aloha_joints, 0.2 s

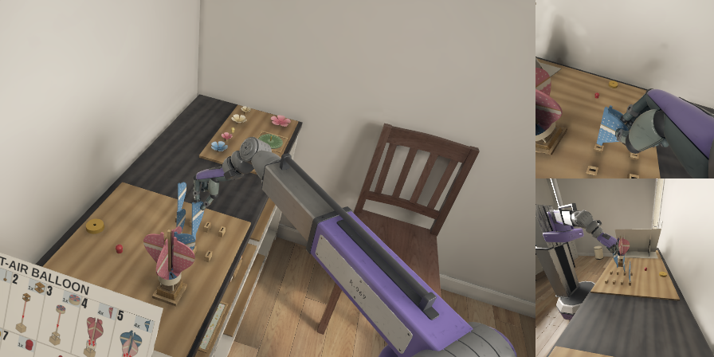R joints 40 88 188 35 -67 -31, 681 -367 192, 4 35 -94, 98 -18 -3, 0, tips 15 40 122, 24 54 121, 7 54 122, -8 29 64, -17 31 57. Torso joints 700. Base. Camera 320 446 1026, 17 -76 -63, -94 -32 13
[0.700, 1.539, 0.188, 0.613, -1.171, -0.533, 0.00, 0.015, 0.040, 0.122, 0.024, 0.054, 0.121, 0.007, 0.054, 0.122, -0.008, 0.029, 0.064, -0.017, 0.031, 0.057, 0.700, 0.000, 0.000, 0.000]

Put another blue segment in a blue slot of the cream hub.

[0.665, 1.561, 0.145, 0.479, -1.050, -0.276, 0.00, 0.017, 0.051, 0.117, 0.023, 0.048, 0.119, 0.006, 0.049, 0.120, -0.009, 0.029, 0.063, -0.017, 0.031, 0.058, 0.700, 0.000, 0.000, 0.000]
